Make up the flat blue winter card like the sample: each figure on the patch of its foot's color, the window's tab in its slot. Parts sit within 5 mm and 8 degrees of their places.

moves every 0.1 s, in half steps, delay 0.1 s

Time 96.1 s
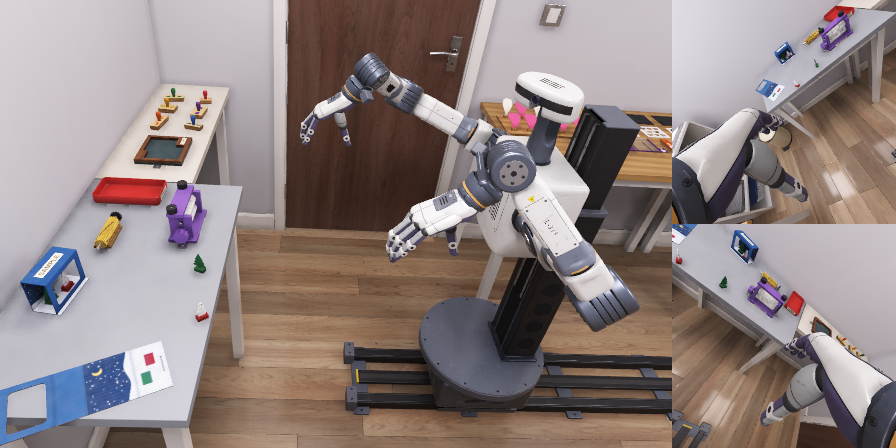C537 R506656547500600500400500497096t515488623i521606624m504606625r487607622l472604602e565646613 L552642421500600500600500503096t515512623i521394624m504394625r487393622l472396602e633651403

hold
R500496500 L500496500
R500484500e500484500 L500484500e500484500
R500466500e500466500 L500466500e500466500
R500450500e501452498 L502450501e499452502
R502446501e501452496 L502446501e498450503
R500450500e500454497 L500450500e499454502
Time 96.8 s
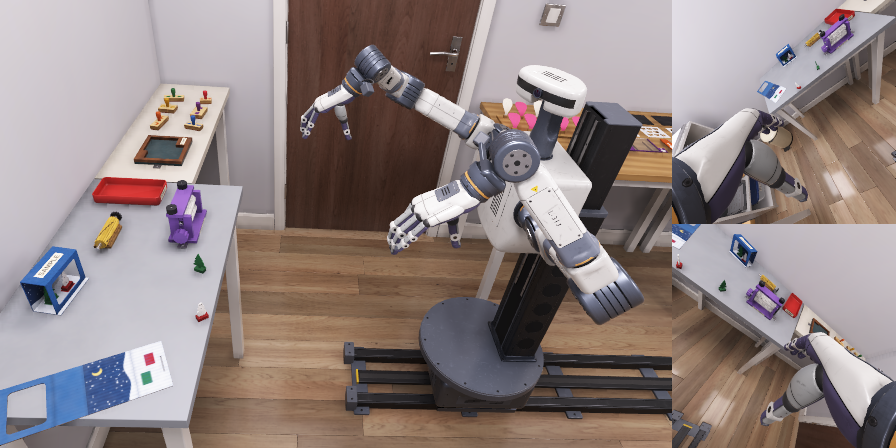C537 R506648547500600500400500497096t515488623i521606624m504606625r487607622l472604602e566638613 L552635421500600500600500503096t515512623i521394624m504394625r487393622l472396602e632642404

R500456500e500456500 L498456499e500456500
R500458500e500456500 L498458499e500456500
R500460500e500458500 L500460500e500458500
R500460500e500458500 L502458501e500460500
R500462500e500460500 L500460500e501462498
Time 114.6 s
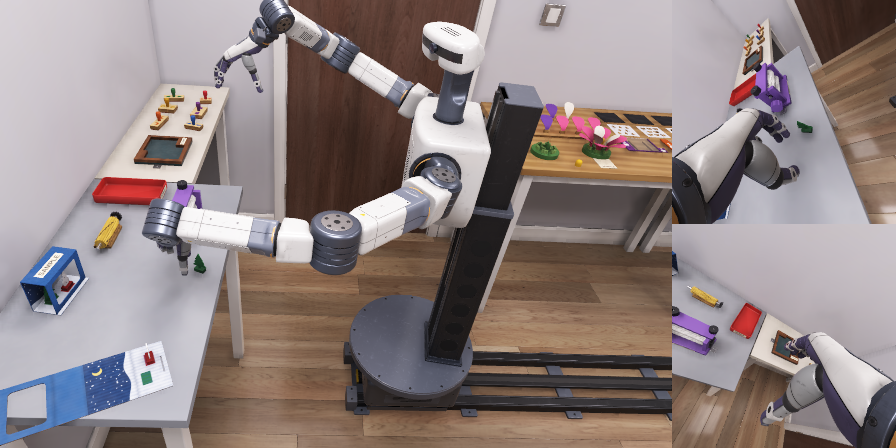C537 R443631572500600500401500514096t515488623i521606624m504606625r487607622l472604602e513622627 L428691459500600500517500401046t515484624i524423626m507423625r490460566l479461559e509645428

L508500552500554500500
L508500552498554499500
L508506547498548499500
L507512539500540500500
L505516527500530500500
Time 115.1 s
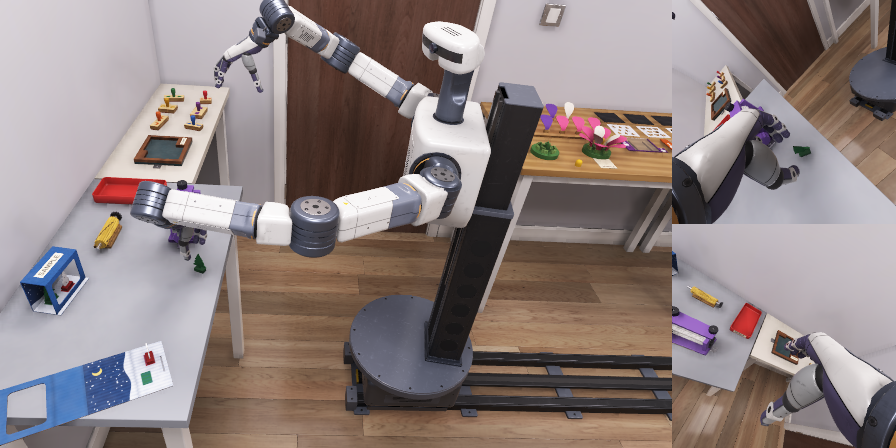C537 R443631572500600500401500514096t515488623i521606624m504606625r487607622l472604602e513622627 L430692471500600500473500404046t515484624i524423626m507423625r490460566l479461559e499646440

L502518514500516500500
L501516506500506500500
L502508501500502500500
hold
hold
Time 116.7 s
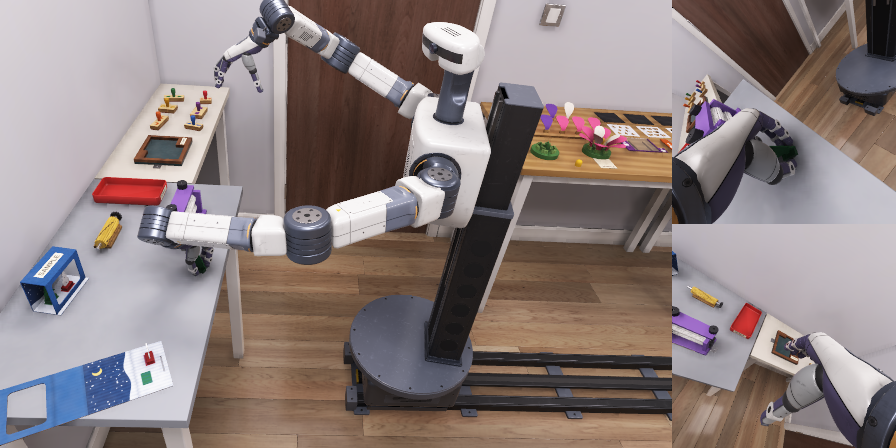C537 R443631572500600500401500514096t515488623i521606624m504606625r487607622l472604602e513622627 L431710474500600500466500406020t515473624i524440626m506437625r490460566l479461559e498654441

Lt500496500i500507499m500505500
Lt500496500i500507499m500505500
Lt500501500i500502500m500505500
Lt500498500m500501500
Lt501491498i499504498m500502498
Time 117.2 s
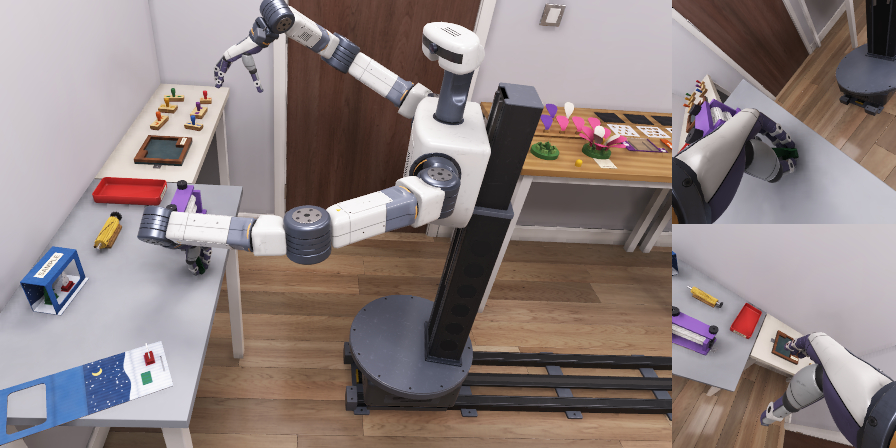C537 R443631572500600500401500514096t515488623i521606624m504606625r487607622l472604602e513622627 L431710474500600500466500406013t515472625i524445626m506443626r490460566l479461559e498654441

Lt502484496i498507497m500504497r500500497l501499498
Lt502480494i498509496m499508496
Lt502482494r500500497l501500497
Li498510496r500500497l500500498
Lm500508497l500500498
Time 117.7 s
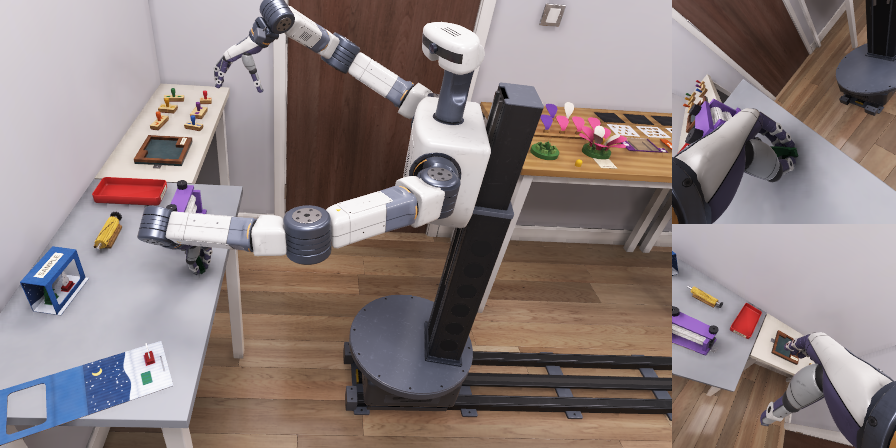C537 R443631572500600500401500514096t515488623i521606624m504606625r487607622l472604602e513622627 L431710474500600500466500406010t515469624i524445626m506443625r490460562l479461556e498654441

Lr500500497l500500498
L500494500
L500484500r500500497l500499498
L500466500
L500448500r499499498l500499498
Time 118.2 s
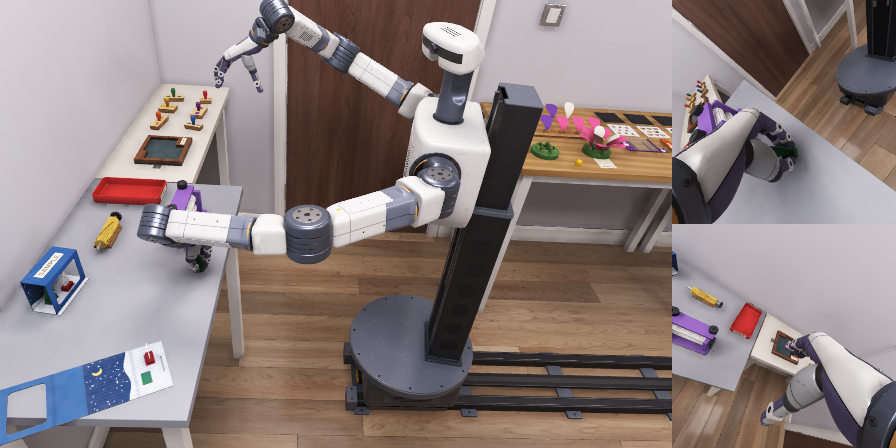C537 R443631572500600500401500514096t515488623i521606624m504606625r487607622l472604602e513622627 L431707474500600500466500406010t515469624i525445626m506443625r491460558l479460553e498653441

L500436497500498500500e501464498
L499432494500494500500e505466494
L498442483500484500500r500499499l500499499e510472485
L498462468501472498500
L496480451501460498500
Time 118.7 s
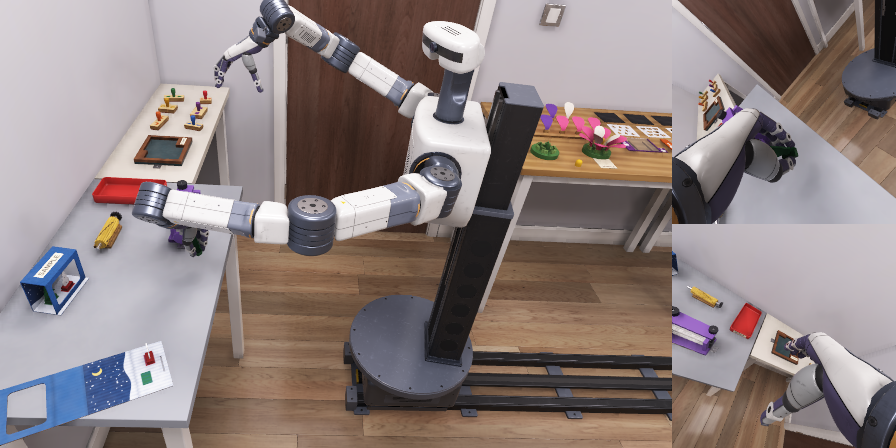C537 R443631572500600500401500514096t515488623i521606624m504606625r487607622l472604602e513622627 L430692471500600500476500403010t515469624i525445626m506443625r490458557l478458552e500646438

L493492438500450500500i497511496r500498499
L492498435500444500500
L492498435500442500500
L491500434500444500500
L491500434500444500500e546496458
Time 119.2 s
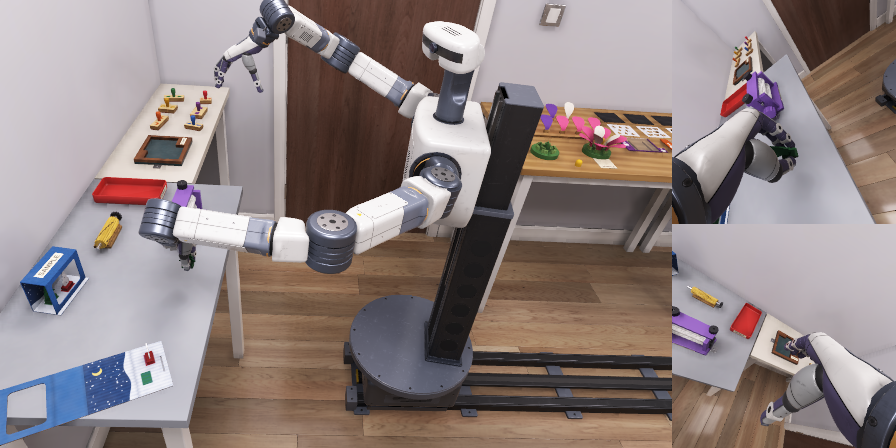C537 R443631572500600500401500514096t515488623i521606624m504606625r487607622l472604602e513622627 L428691455500600500523500403010t515469624i524446626m506443625r490457556l478458551e511646425

L492500433499444502500e545492459
L494498434499444502500e545496462
L494500434500444500500e540498468
L492500435500444500500e537494473
L492500435500444500500
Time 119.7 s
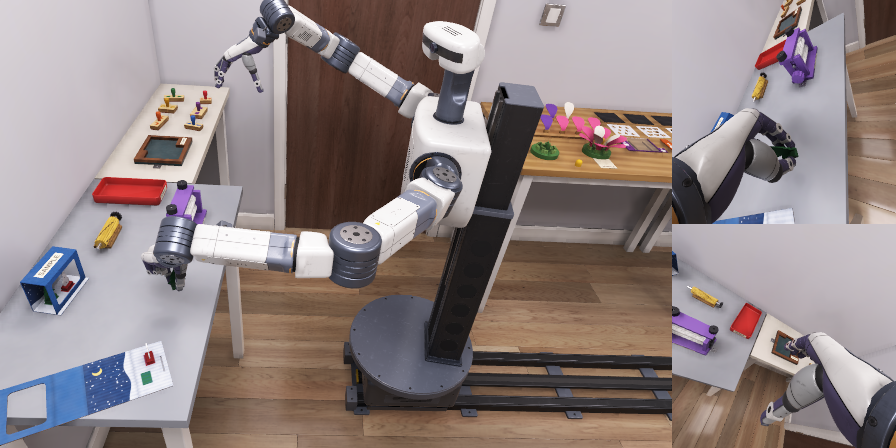C537 R443631572500600500401500514096t515488623i521606624m504606625r487607622l472604602e513622627 L427691437501600500567500426010t515470624i524446626m506443625r490457556l478458551e521645416

L492498435499444502500
L493500431500442500500
L494500434500444500500
L492500435500444500500
L491498434499442502500
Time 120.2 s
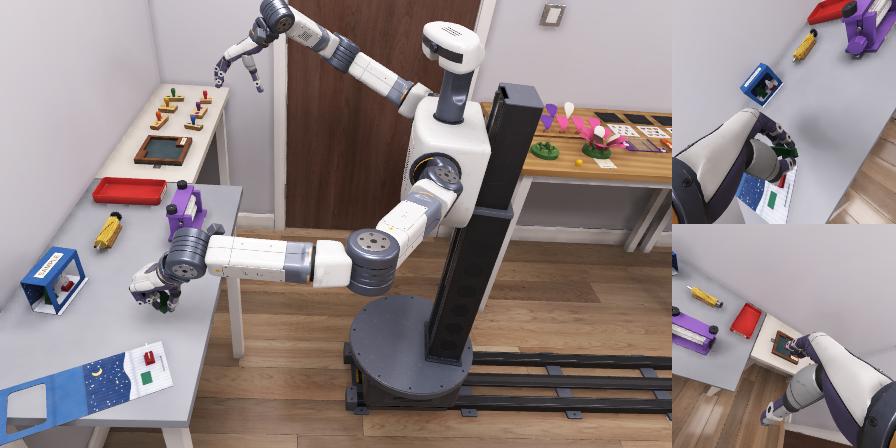C537 R443631572500600500401500514096t515488623i521606624m504606625r487607622l472604602e513622627 L425691420500600500595500468010t515470624i524446626m506443625r490457556l478458551e528644412

L492498435499442502500
L492500435500444500500
L494500434500444500500e499486502
L491500434498444499500e492488507
L493502438498446499500e488492509
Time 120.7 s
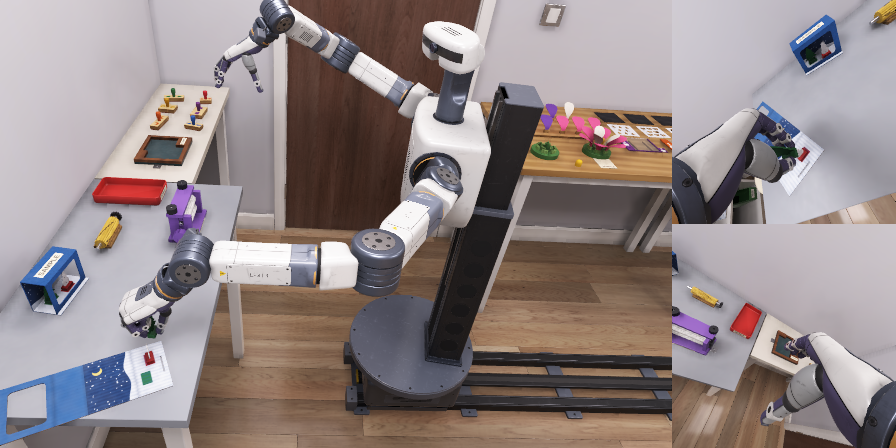C537 R443631572500600500401500514096t515488623i521606624m504606625r487607622l472604602e513621627 L423691404500600500598500517010t515470624i524446626m506443625r490457556l478458551e529643412

L493512444498452499500e484496510
L495524458500464500500
L495540473500476500500
L500554487500488500500
L500560497
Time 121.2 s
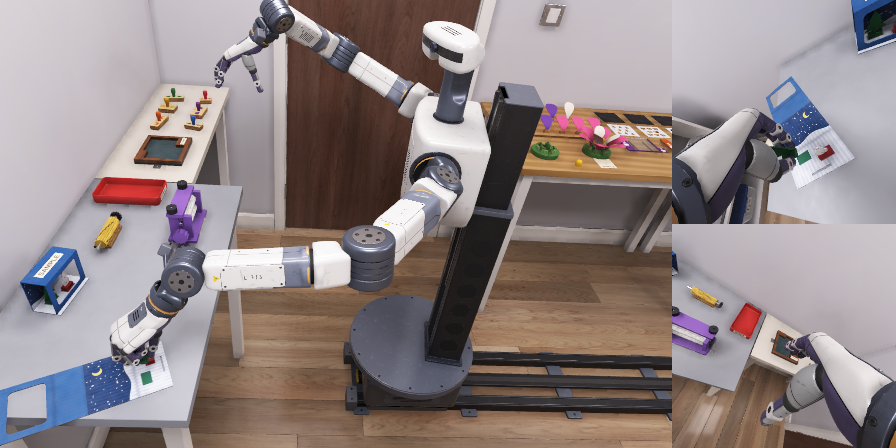C537 R443631572500600500401500514096t515488623i521606624m504606625r487607622l472604602e513621627 L422698394500600500590499544010t515470624i524446626m506443625r490457556l478458551e526644414

L500552500
L500538500
L500522500
L500510500
hold
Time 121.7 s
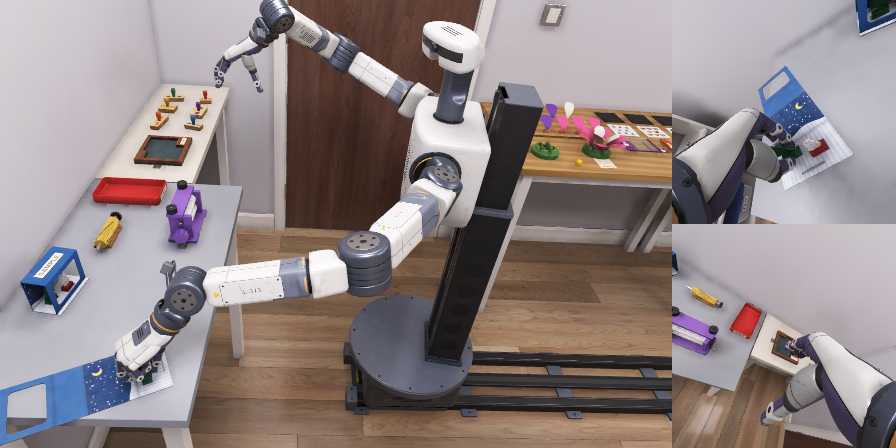C537 R443631572500600500401500514096t515488623i521606624m504606625r487607622l472604602e513621627 L422707394500600500590500545010t515470624i524446626m506443625r490457556l478458551e525647414

hold
L498502499499496502500
L498504499499492502500
L497508500500486500500
L497510500500484500500
L497510498500486500500
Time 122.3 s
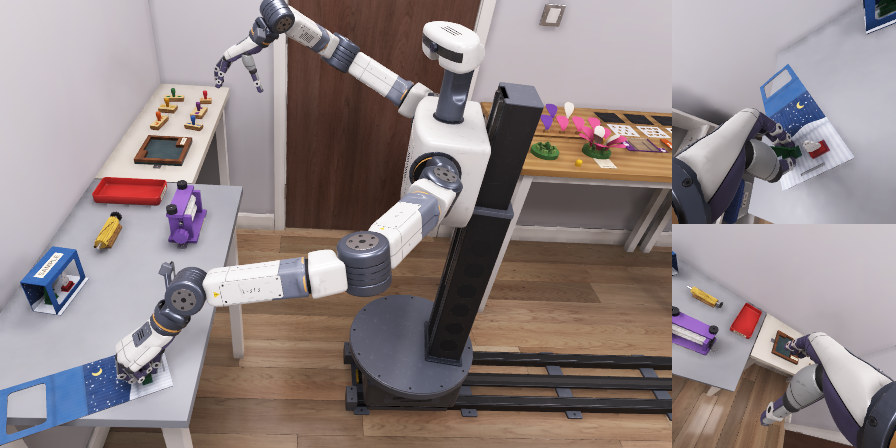C537 R443631572500600500401500514096t515488623i521606624m504606625r487607622l472604602e513621627 L421708394500600500586500551010t515470624i524446626m506443625r490457556l478458551e524647414

L498508499500488500500
L498504499
hold
hold
hold
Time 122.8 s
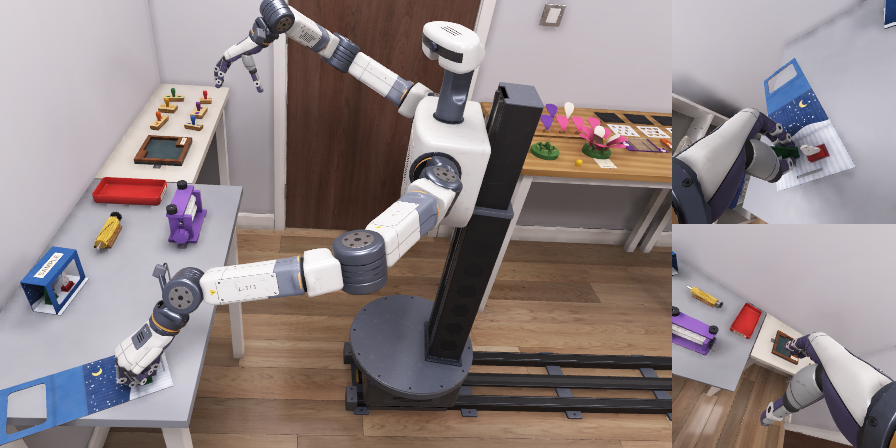C537 R443631572500600500401500514096t515488623i521606624m504606625r487607622l472604602e513621627 L421710394500600500583500556010t515470624i524446626m506443625r490457556l478458551e523647415

Lt501491498i498505498m500504498
L500498500t499500500i500501500m500501500
L500496500t500502500i500498500m500498500
L500494500t500504500i500496500m500496500
L500486500t501509499i501485499m500487499r500501502l500501501e499486502
L500472500t501520500i500478500m500477500r500504504l500500503e503486500
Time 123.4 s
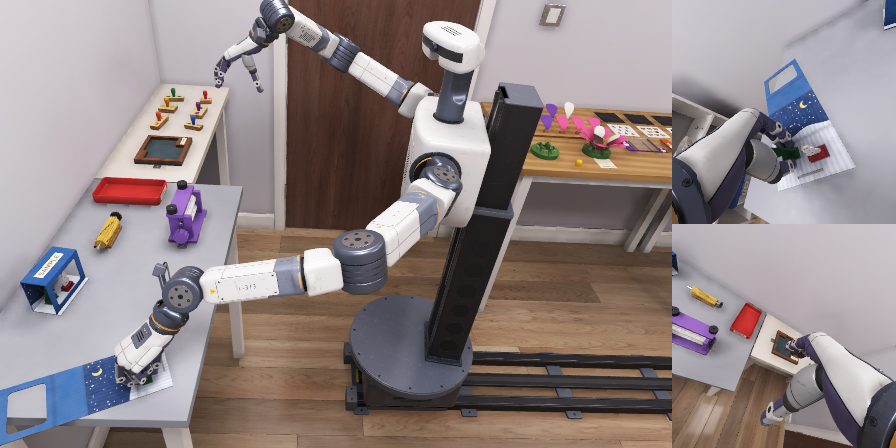C537 R443631572500600500401500514096t515488623i521606624m504606625r487607622l472604602e513622627 L421708393500600500583500556021t515475624i524440626m507438625r490457556l478459552e523646415

L499450502t500529500i500472501m500474501r500501505l500501504e506482499
L500434500498500499500t500528500i499463499m500470501r500501503
L496428502496506499500i499472498m500474499r500499504l501502504
L489434501490512497500t500511498m500483499
L479456501482522496500r500499503l501501503
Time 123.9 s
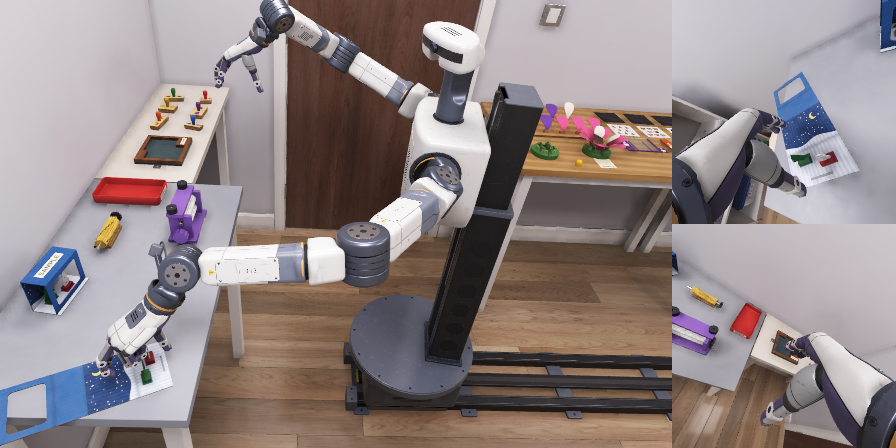C537 R443631572500600500401500514096t515488623i521606624m504606625r487607622l472604602e513622627 L420693394500600497585502553096t515509624i524395625m507396626r490459563l478461557e523641415

L468476502475530496500r500500502
L462492503468536495500
L460498502465540496500r500501501l500500501
L462500503465542496500r500501501
L462500503465540496500
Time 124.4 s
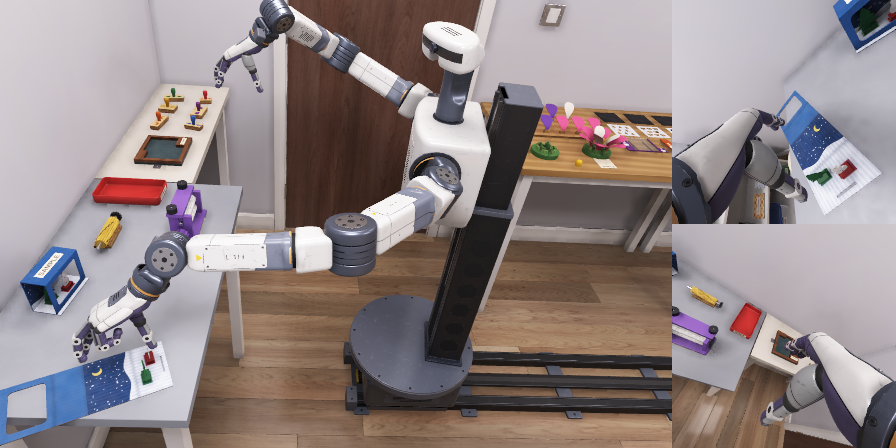C537 R443631572500600500401500514096t515488623i521606624m504606625r487607622l472604602e513622627 L411689393499596470597508522096t515513623i524394624m507394626r490459565l479461560e517641420

L462500503465540496500
L460500502467540494500e476502524
L464506500470538496500e477502520
L469514501472534496500e484510518
L480532500480524497500
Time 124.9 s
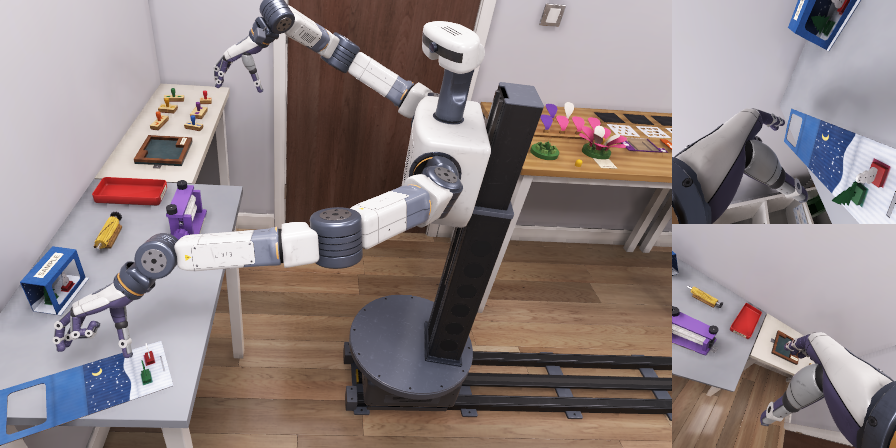C537 R443631572500600500401500514096t515488623i521606624m504606625r487607622l472604602e513622627 L401690393489584447599505487096t515513623i524394624m507394626r490460566l479461560e511642426

L486544502488516499500
L493544499
L498532499497502500500
L500516500
L502506501
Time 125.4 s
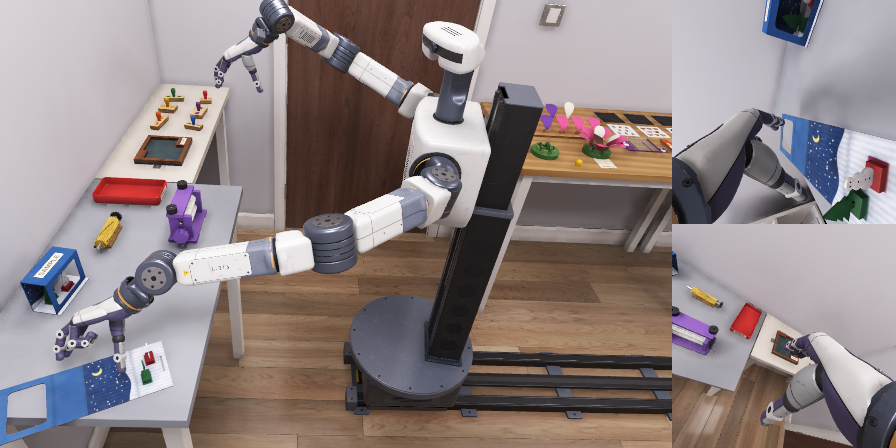C537 R443631572500600500401500514096t515488623i521606624m504606625r487607622l472604602e513622627 L399699392486581443598503480096t515513623i524394624m507394626r490460566l479461560e509647427

hold
hold
hold
L500508500502500501500
L500518500502498501500
L498534499500498503500
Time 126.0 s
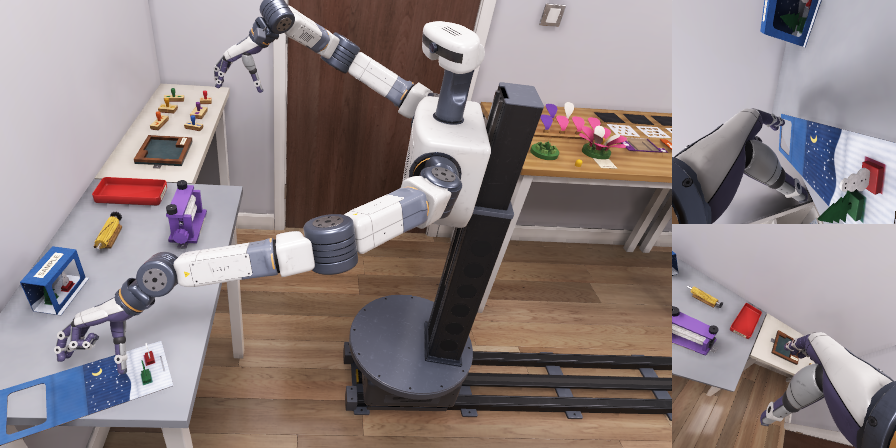C537 R443631572500600500401500514096t515488623i521606624m504606625r487607622l472604602e513622627 L399700393486581443598504480096t515513623i524394624m507394626r490460566l479461560e509647427

L498542499500498503500
L500544500502498504500
L500534500
L501524498
L500514500
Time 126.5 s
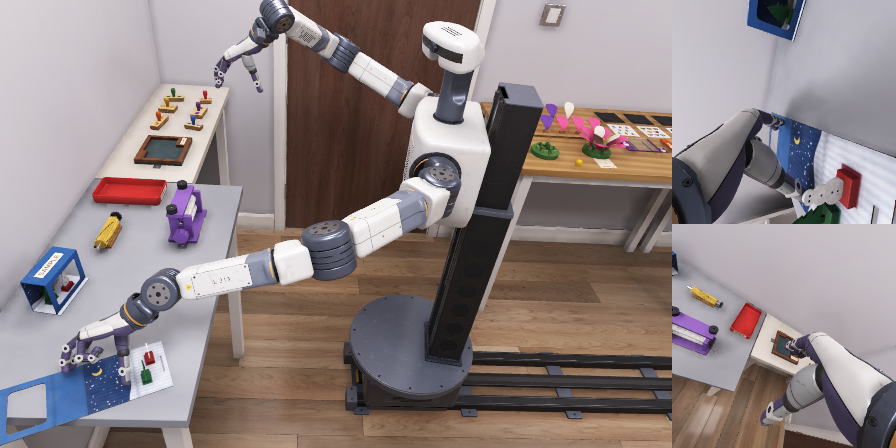C537 R443631572500600500401500514096t515488623i521606624m504606625r487607622l472604602e513622627 L399710392484581444598506482096t515513623i524394624m507394626r490460566l479461560e509652427

hold
L500500500500498500500
L500500500
hold
Lt501499501
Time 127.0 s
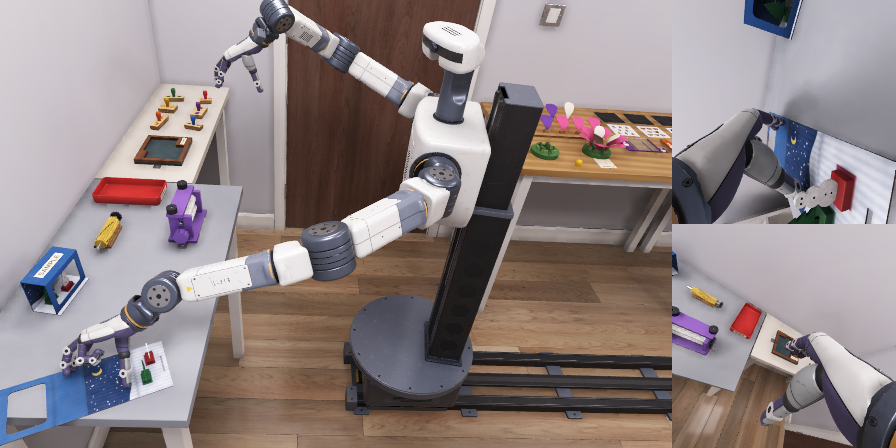C537 R443631572500600500401500514096t515488623i521606624m504606625r487607622l472604602e513622627 L399710392485581443598506482096t514513623i524394624m507394626r490460566l479461560e508652427

hold
L500502500t502499501
L498504499
L498506499
L499508504500496500500
L501506511500488500500
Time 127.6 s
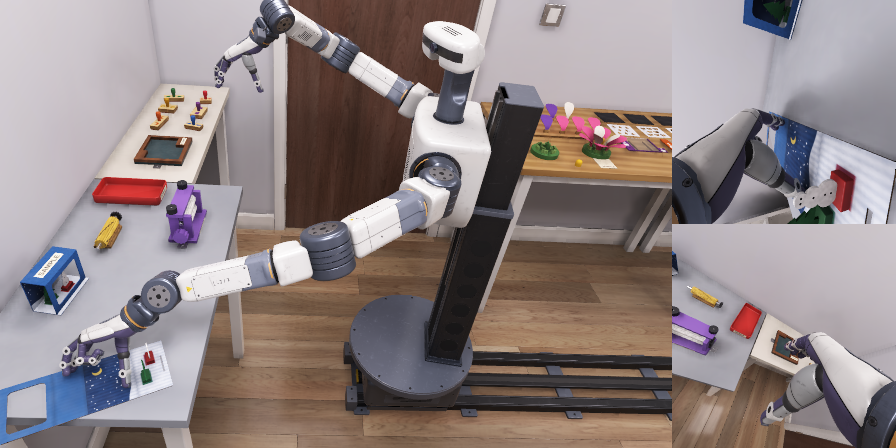C537 R443631572500600500401500514096t515488623i521606624m504606625r487607622l472604602e513622627 L399710393485581443598506483096t514513623i524394624m507394626r490460566l479461560e508652428

L504506521503480500500t504499501
L506504528503474500500
L510504533503470500500t506500500
L513506536503466500500t507500500
L517506536503466500500
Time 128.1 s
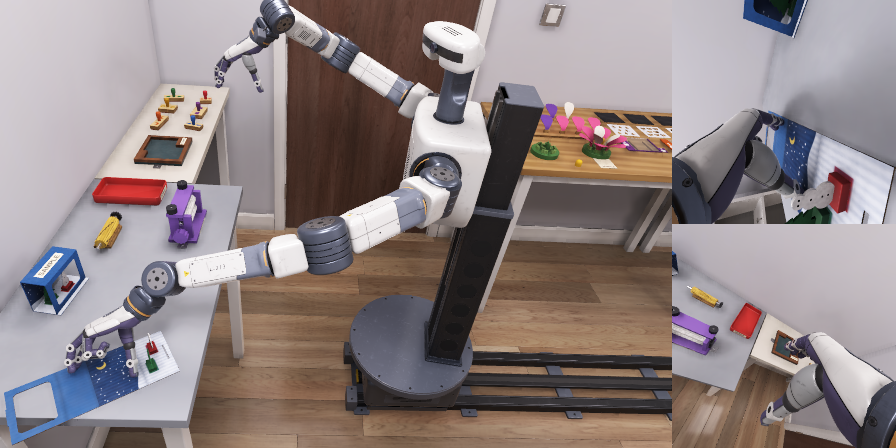C537 R443631572500600500401500514096t515488623i521606624m504606625r487607622l472604602e513622627 L401711399497582443600506502096t512512623i523394624m507394626r490460566l479461560e506649430

L520506533502466501500t508500501
L519506530503470502500
L517506526503474502500t509500501
L514506518502482501500
L508506509500490500500t509499501i501501501
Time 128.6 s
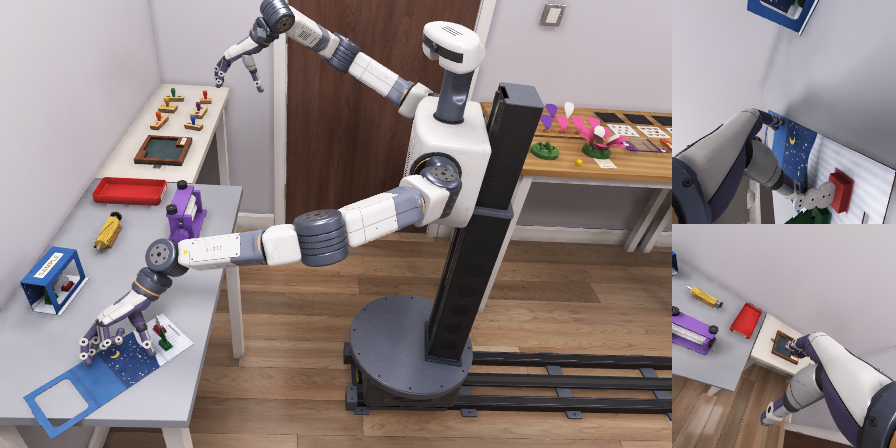C537 R444631572500600500401500514096t515488623i521606624m504606625r487607622l472604602e513622627 L406710406510583445596506527096t513513623i524394624m507394626r490460566l479461560e504648433

Lt509499501
hold
Lt508498501
hold
Lt507497501i499500500
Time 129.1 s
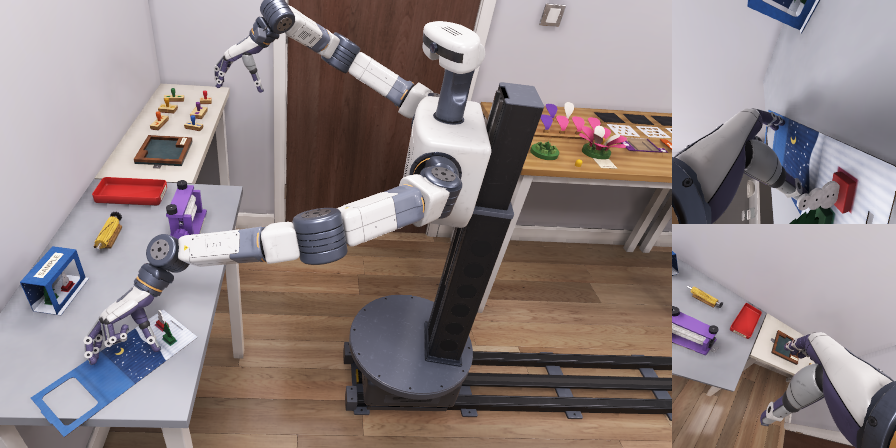C537 R444631572500600500401500514096t515488623i521606624m504606625r487607622l472604602e513622627 L407710407512583446595505530096t516513623i524394624m507394626r490460566l479461560e504647433

L502508504502496501500
L505508509503488500500
L512508517503482500500
L518506522500476500500
L525506527500472500500
L529506528502470501500i501501500
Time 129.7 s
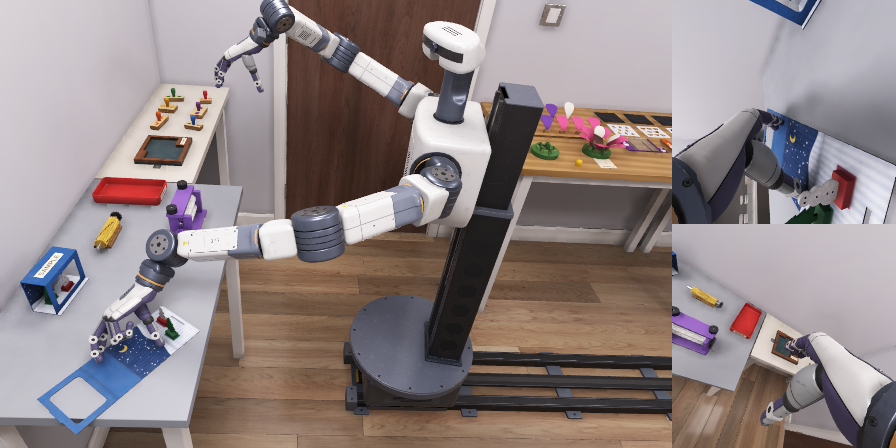C537 R444631572500600500401500514096t515488623i521606624m504606625r487607622l472604602e513622627 L410710410520584449591504542096t515511623i523394624m507394626r490460566l479461560e502647435

L534506532502468501500
L536506531502466501500t507501500
L540506534502466501500
L541508532502464501500i500502501
L542508531502466501500i500503501
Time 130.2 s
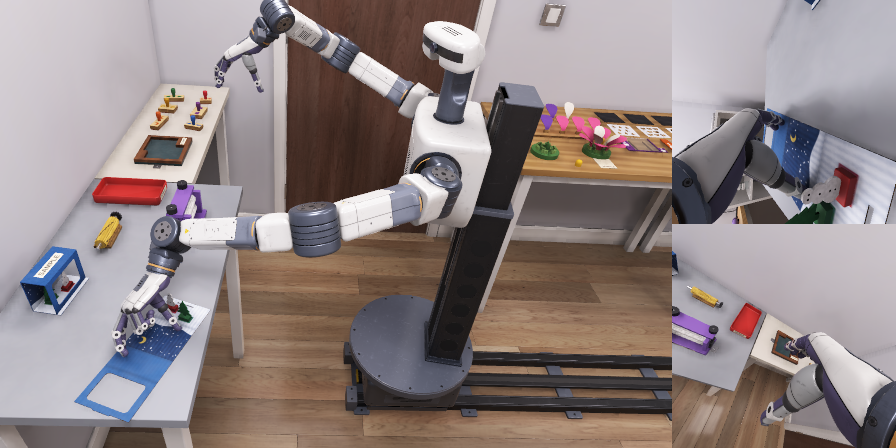C537 R443631572500600500401500514096t515488623i521606624m504606625r487607622l472604602e513622627 L420710419533585458575503565096t517511624i524394624m507394626r490460566l479461560e501646437

L544508532502466501500t505501499i500504501
L542506531502468501500t505502499i500505501
L539508528500470500500t504502499i500505502
L535508523500474500500t505502499i500507502
L532508520500478500500i501507502
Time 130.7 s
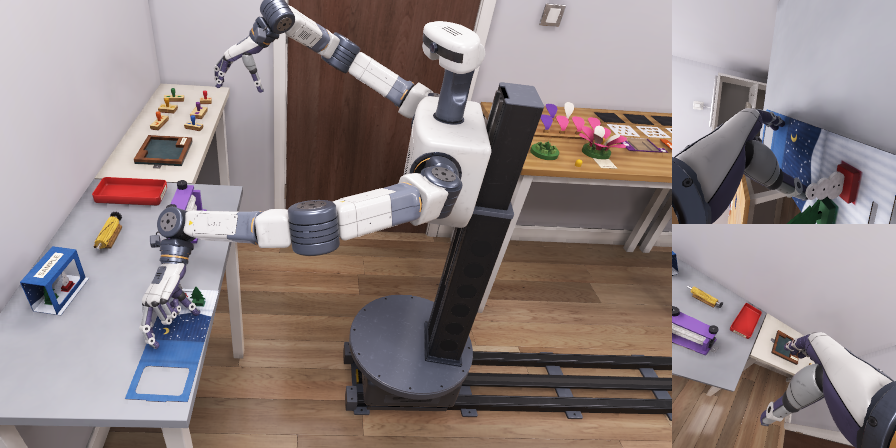C537 R444631572500600500401500514096t515488623i521606624m504606625r487607622l472604602e513622627 L430710426541586469555504584096t518512623i523397625m507394626r490460566l479461560e500646438

L524508514500484500500
Lt503501500
L506508502t501500500
Lt500500499i500505501
hold
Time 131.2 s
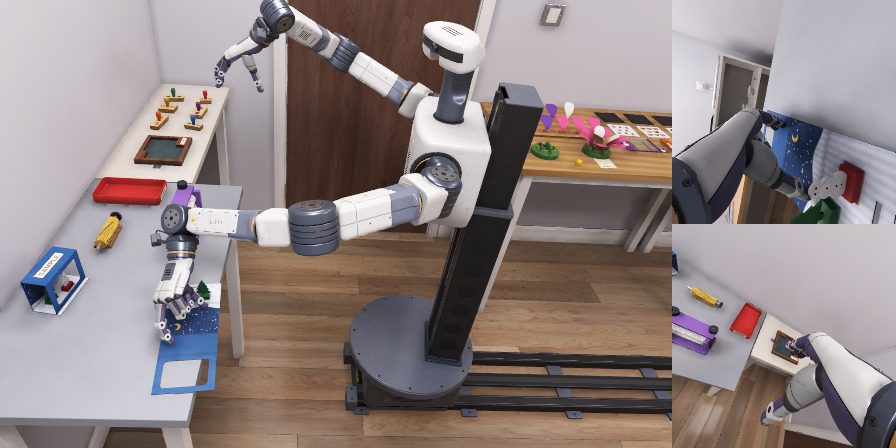C537 R443631572500600500401500514096t515488623i521606624m504606625r487607622l472604602e513622627 L434710429543586473547504588096t520513622i523399626m507394626r490460566l479461560e501646437

Lt499500500i500506502
Lt497500500i501507502
Lt499500500
Lt499500500i501505501
L504508501t501500500
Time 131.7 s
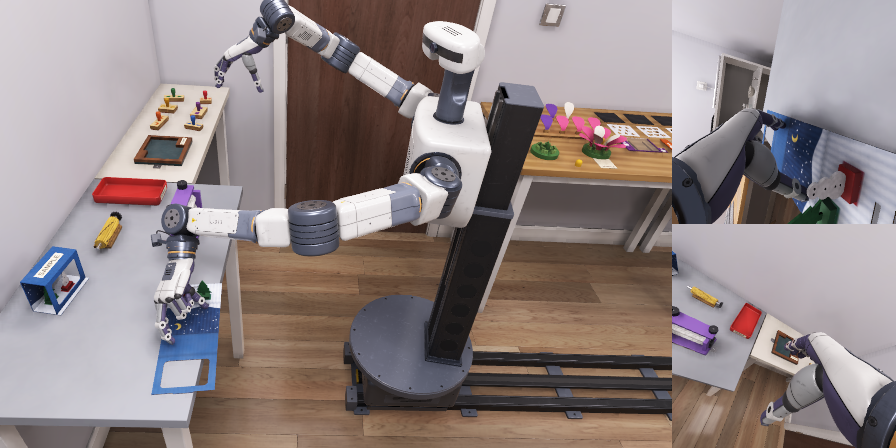C537 R443631572500600500401500514096t515488623i521606624m504606625r487607622l472604602e513622627 L434710429543586472547505588096t518513622i523400626m507394626r490460566l479461560e501646437

L507508501t498500500i501504501
L510508500t501500500
L511508499t499500500
L510506497502498497500t501500500i501505501
Lt499500500
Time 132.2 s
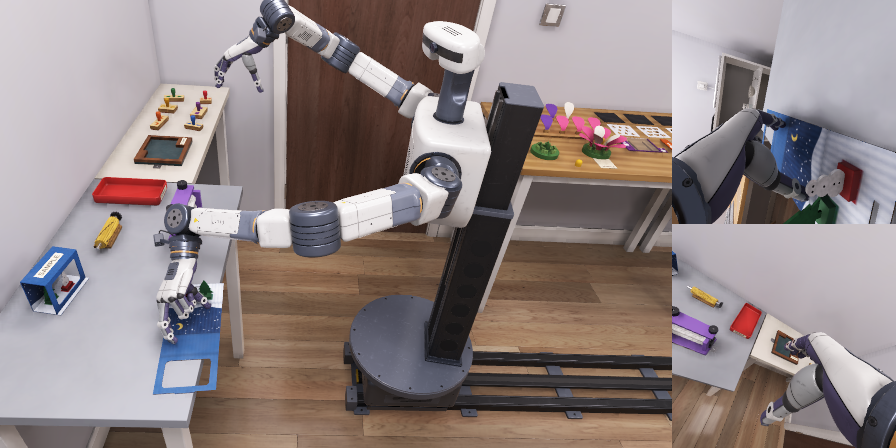C537 R444631572500600500401500514096t515488623i521606624m504606625r487607622l472604602e513622627 L435710429543586472547505588096t517513622i524399626m507394626r490460566l479461560e501646436

L504504498t501500500i501504501
L502502497t501500501i500504501
L502498497
L501494498503500500500t500500501
L501476498508498506500t497499500
L502450497514494511500i500497499
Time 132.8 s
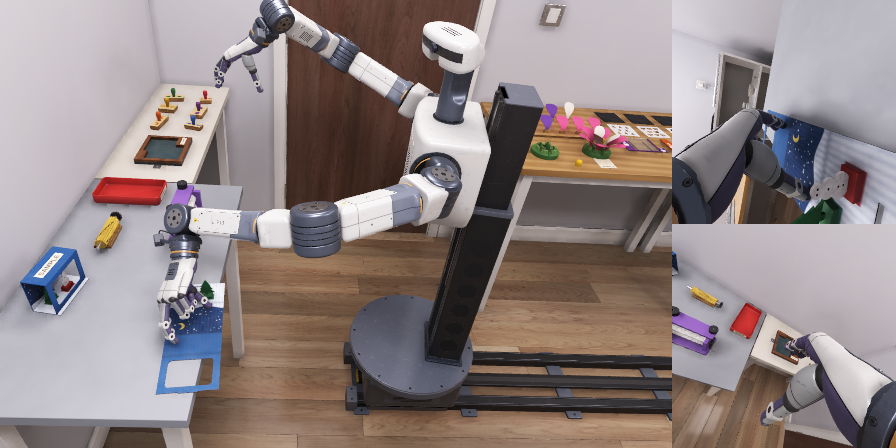C537 R443631572500600500401500514096t515488623i521606624m504606625r487607622l472604602e513622627 L436709429543586474547503588096t518513623i524402626m507394626r490460566l479461560e502645435

L512426501524492519500i500493498
L527418511531490525500i500492498e556466442
L550424524538488530500e578472427
L576438542541488532500
L592452552539488531500
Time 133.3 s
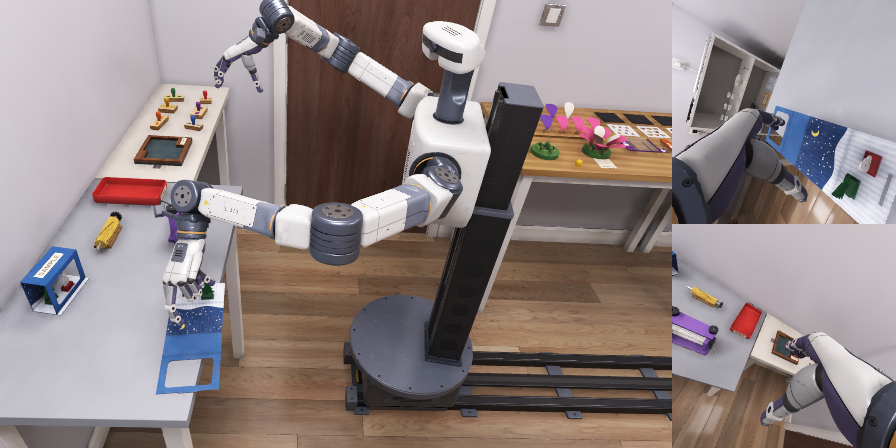C537 R443631572500600500401500514096t515488623i521606624m504606625r487607622l472604602e513622627 L442692433525597500540490591096t515512623i524394624m507394626r490460566l479461560e519639419

L598458557538488530500
L586468550531488525500
L563478537525492517500
L535488523515496510500
hold
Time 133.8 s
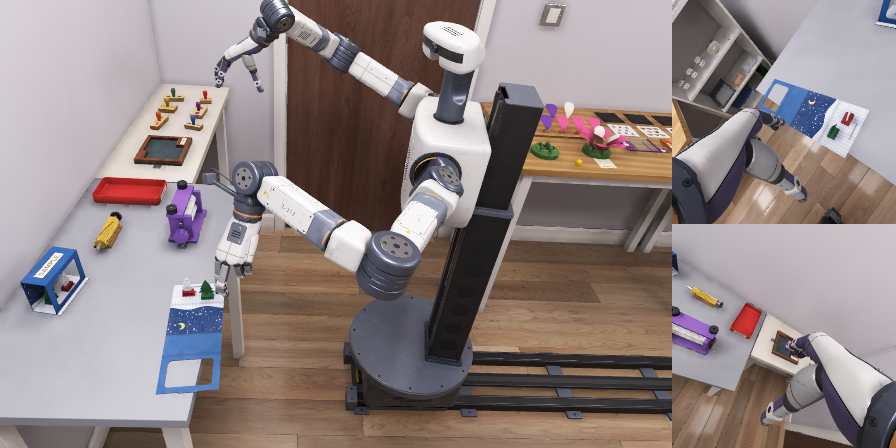C537 R444631572500600500401500514096t515488623i521606624m504606625r487607622l472604602e513622627 L461683446502596527536474590096t515512623i524394624m507394626r490460566l479461560e537644408

hold
hold
hold
Rt500494498m500492500r500495500l500495503
Rt501485493m500484501r500486503l499488506
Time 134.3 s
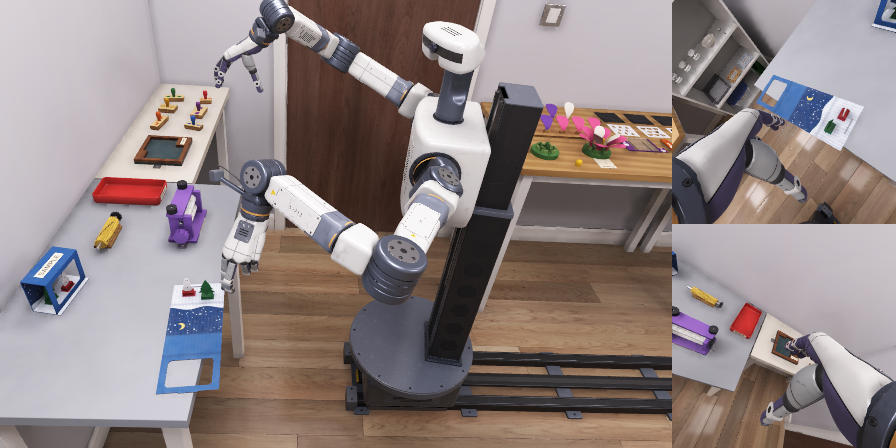C537 R443631572500600500401500514096t515488623i521606624m504606625r487606622l472604602e513622627 L462683447501596528536473589096t515512623i524394624m507394626r490460566l479461560e537644407

Rt502482491m499484501r498484503l496486506
Rm498489502r496484502l497486505
Rm500485499r497484500l498486504
Rm501485498r500484499l499486503
Rm502485497r501485498l500486502
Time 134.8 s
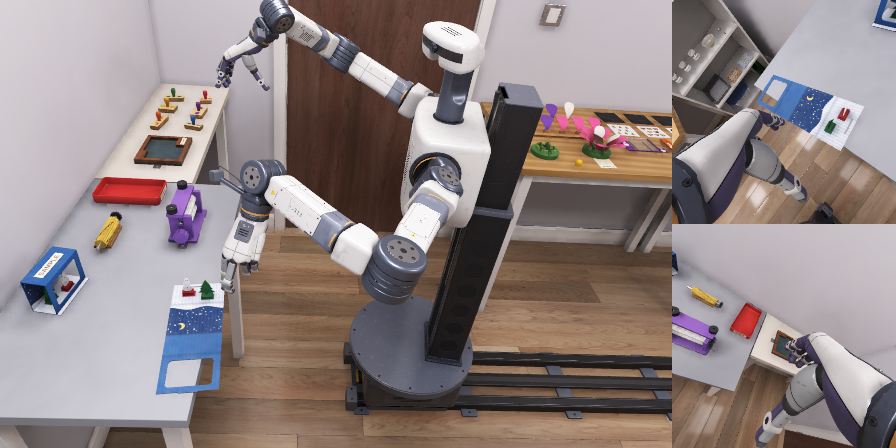C537 R443631572500600500401500514096t517469614i521606624m503582626r484582624l468583611e513622627 L462683447502596528536473589096t515512623i524394624m507394626r490460566l479461560e537644408

Rm501486496r502485497l502486501
Rm501486495r502486496l504487500
Rm500487494r502486495l505487499
Rm500487493r502487495l505488498
Rm500488493r502487494l505488497
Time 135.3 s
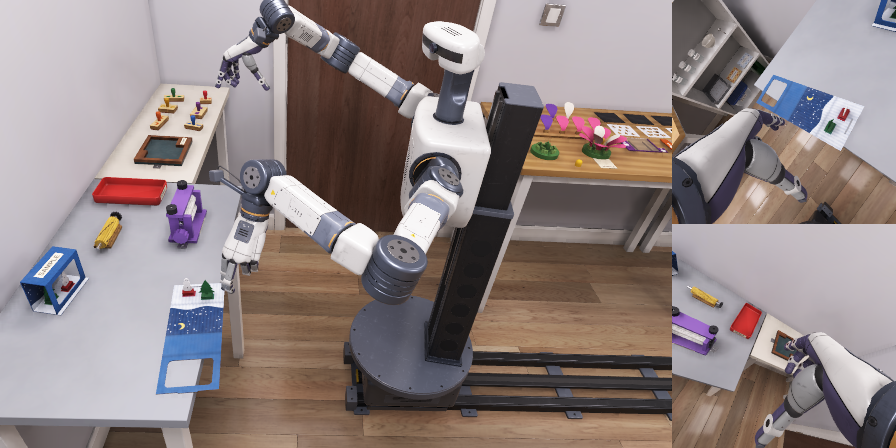C537 R443631572500600500401500514096t517469614i521606624m505559619r487558619l472560612e513622627 L462683447502596528536473589096t515512623i524394624m507394626r490460566l479461560e537644408

Rm500489492r502488493l505488496
Rm500489491r501488492l504488495 B500500502
Rm501490491r501489492l504489495 B500500508
Rm500491490r501490491l504489494 B500500517
Rm500492490r501490490l504491494 B500500526
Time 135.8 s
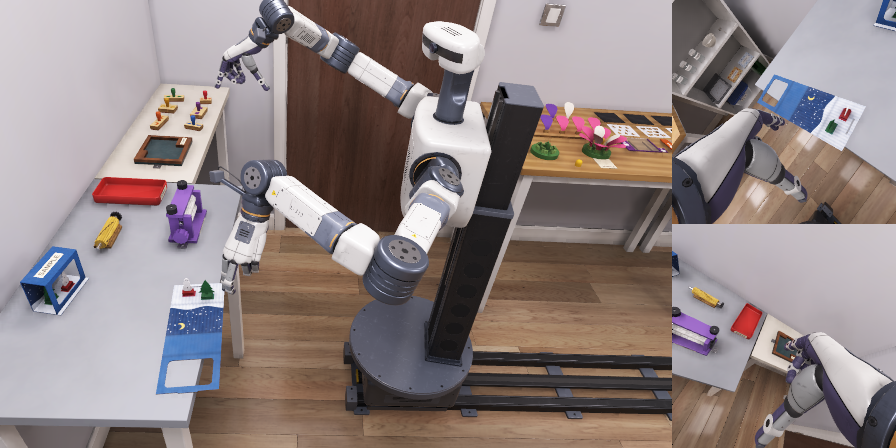C537 R443631570500600500401500512089t517469614i521606624m505541605r490539607l479542605e511622625 L463683445501596528535473590096t515512623i524394624m507394626r490460566l479461560e540644406

Rm500492490r502491490 B500500534
Rm500493489r501492490l502497496 B500500543
Rm500494489r501493489l503498497 B500500551
Rm500495490r501494490l503499497 B500500557
Rm500498492r501496491l503499497 B500500564
